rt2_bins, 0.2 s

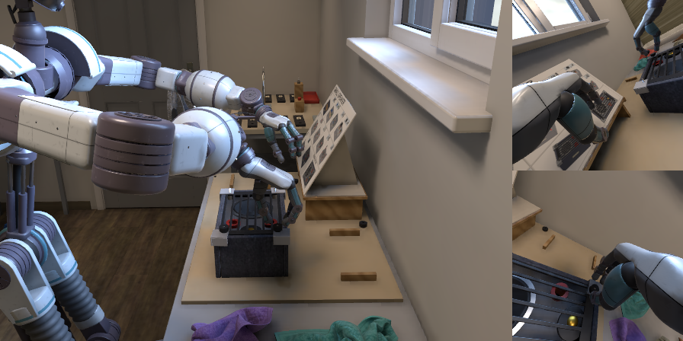R 632 -82 1023, 4 -2 -100, 98 -18 4, 26, tips 21 35 153, 34 81 155, 8 82 154. L 680 356 1035, 32 -35 -88, -58 67 -47, 58, tips 22 -18 153, 34 -97 155, 9 -97 155. Base. Camera 607 -1193 1588, -2 93 -37, 100 1 -3

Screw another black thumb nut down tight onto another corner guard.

0 128 127 128 127 128 205 197 129 128 129 128 128 128 128 128 128 128 128 128 128 128 128 130 128 128 128 128 128 128 128 128 128 128 128 128
